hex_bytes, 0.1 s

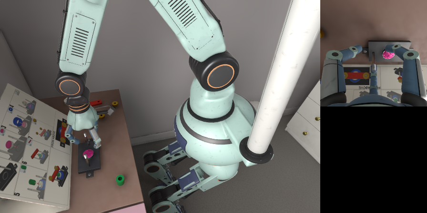R -222 562 438, 0 100 0, -22 0 -97, 63, tips 0 -39 146, 34 20 147, -35 20 147. Base. Camera 610, 4 67 74, 100 -5 0

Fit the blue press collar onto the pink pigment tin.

7A86E27F47FA8017BD8D3800800800800800800800800800800800800
